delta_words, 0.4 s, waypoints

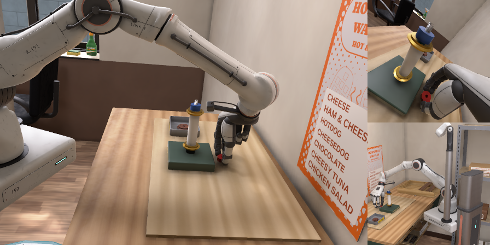R 172 467 868, -1 100 0, -8 0 100, 32, tips 22 39 177, 34 92 178, 9 94 178, -14 57 94, -30 56 85. Camera 1321, 4 39 92, 100 -9 0

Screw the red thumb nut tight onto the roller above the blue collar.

R right 0 close 17t500506499i499497499m500496499r500500499l500500500
